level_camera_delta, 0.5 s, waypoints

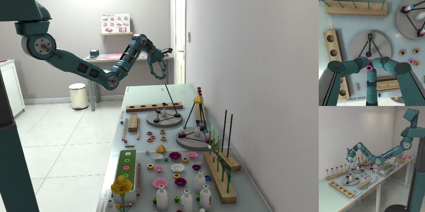R 9 345 1343, 34 94 -2, -52 17 -84, 11, tips 0 -15 152, 9 5 152, -13 8 153. Base. Camera 620, -1 36 93, 100 3 0

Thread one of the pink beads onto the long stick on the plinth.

R509528501501500500489t500510495i500500500m514492492 B500500500
